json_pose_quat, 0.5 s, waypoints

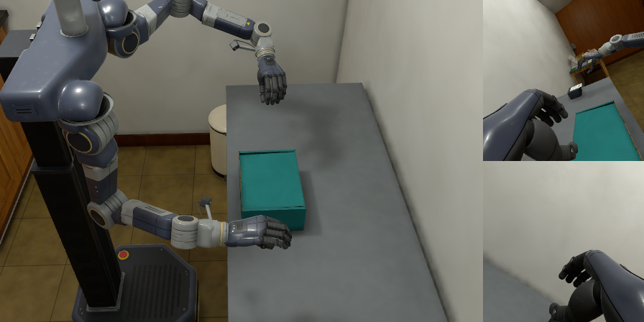R 524 -354 1038, 72 0 -69, 69 -1 72, 42, tips 15 20 124, 21 76 126, 4 78 125, -12 77 122, -27 79 109. L 530 171 1090, -4 -51 -86, -27 83 -48, 41, tips 15 -20 124, 21 -76 125, 4 -76 125, -13 -76 121, -27 -78 110. Base. Camera 415 -1113 2044, 2 72 -69, 100 -3 0
{"right": {"position": [0.524, -0.354, 1.038], "rotation": [0.277, 0.654, 0.647, 0.278], "gripper": 0.042, "thumb": [0.015, 0.020, 0.124], "index": [0.021, 0.076, 0.126], "middle": [0.004, 0.078, 0.125], "ring": [-0.012, 0.077, 0.122], "little": [-0.027, 0.079, 0.109]}, "left": {"position": [0.530, 0.171, 1.090], "rotation": [0.057, 0.124, -0.956, 0.259], "gripper": 0.041, "thumb": [0.015, -0.020, 0.124], "index": [0.021, -0.076, 0.125], "middle": [0.004, -0.076, 0.125], "ring": [-0.013, -0.076, 0.121], "little": [-0.027, -0.078, 0.110]}, "base": [0.000, 0.000, 0.000]}

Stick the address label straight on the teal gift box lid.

{"right": {"position": [0.548, -0.465, 1.038], "rotation": [0.325, 0.634, 0.623, 0.323], "gripper": 0.036, "thumb": [0.015, 0.022, 0.124], "index": [0.021, 0.071, 0.126], "middle": [0.004, 0.074, 0.125], "ring": [-0.012, 0.074, 0.122], "little": [-0.027, 0.075, 0.109]}, "left": {"position": [0.548, 0.165, 1.117], "rotation": [0.029, 0.067, -0.989, 0.131], "gripper": 0.033, "thumb": [0.015, -0.024, 0.124], "index": [0.021, -0.072, 0.125], "middle": [0.004, -0.073, 0.125], "ring": [-0.013, -0.072, 0.121], "little": [-0.027, -0.074, 0.109]}}
